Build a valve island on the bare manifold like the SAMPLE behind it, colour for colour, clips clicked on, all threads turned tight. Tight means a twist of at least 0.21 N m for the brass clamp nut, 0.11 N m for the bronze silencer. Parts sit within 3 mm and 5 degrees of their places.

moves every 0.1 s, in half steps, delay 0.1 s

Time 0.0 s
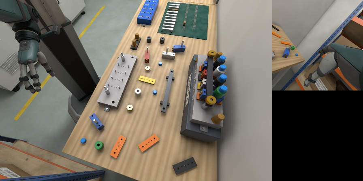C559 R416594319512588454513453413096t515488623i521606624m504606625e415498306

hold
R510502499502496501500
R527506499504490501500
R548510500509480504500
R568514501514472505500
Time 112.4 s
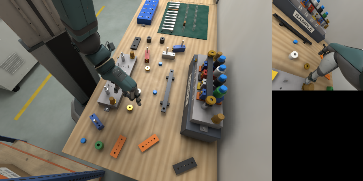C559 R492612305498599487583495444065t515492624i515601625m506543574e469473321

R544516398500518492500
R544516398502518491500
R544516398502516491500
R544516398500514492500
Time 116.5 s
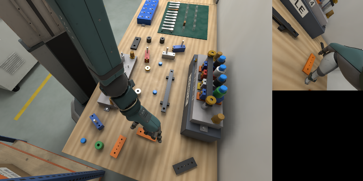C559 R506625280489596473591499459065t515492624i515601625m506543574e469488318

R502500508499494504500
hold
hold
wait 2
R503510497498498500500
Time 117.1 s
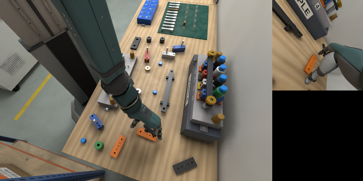C559 R507625281488595473592500460065t515492624i515601625m506543574e469488319

R507522494496496501500
R505528495
R503526497
R500516500
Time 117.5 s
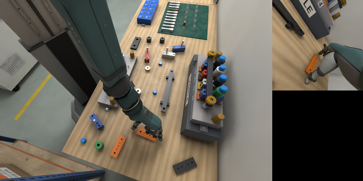C559 R508629280488595471593500462065t515492624i515601625m506543574e469494319

hold
hold
Rt500505500i500496500
hold
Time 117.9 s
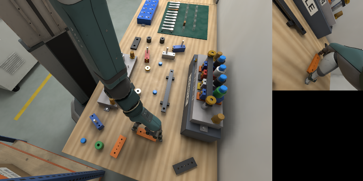C559 R507630280488595471593500462064t515493624i515600625m506543574e469494319

hold
Rt501505500
Rt501506500
Rt501506500i500506498
Rt501507500i500507498
Rt501508497
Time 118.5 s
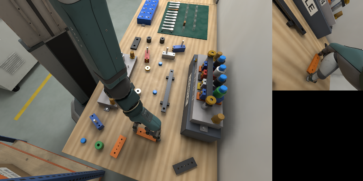C559 R507630280488595471593500462055t514499624i515596626m506543574e469494319

Rt501508495
Rt501507494
hold
Rt501500504i501501500m500500499
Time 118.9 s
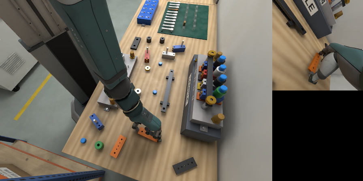C559 R507630280488595471593500462048t515508618i515599626m506543574e469494319

Rt500498506m500500498
Rt500501502i501497501m500500497
Rt500502498
hold
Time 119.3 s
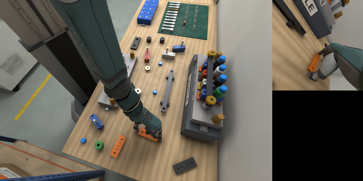C559 R507630280488595471593500462049t515507622i515599626m506543571e469494319

Ri500498500
R500498500
R500494500m500500499
R500490500
